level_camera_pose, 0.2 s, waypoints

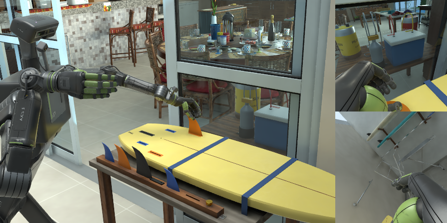R -190 275 1097, 90 13 42, 44 -11 -89, 96, tips 15 -12 123, 21 106 124, 4 106 125, -13 107 122, -28 104 102. L 113 707 1904, 47 82 -32, -75 17 -64, 24, tips 16 -26 124, 21 -66 125, 2 -64 125, -13 -65 122, -28 -66 109. Base. Camera 1630, -2 33 94, 100 5 0
R452569524590513542544489411096t500500500i500500500m500500500r500500500l500500500 L528677726547582468425517436024t500500500i500500500m500500500r500500500l500500500 B500500500

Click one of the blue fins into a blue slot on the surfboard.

R453569524590513542544489411096 L529669721547582467425517436026t499500500i500499500m501498500r500498500l501497500
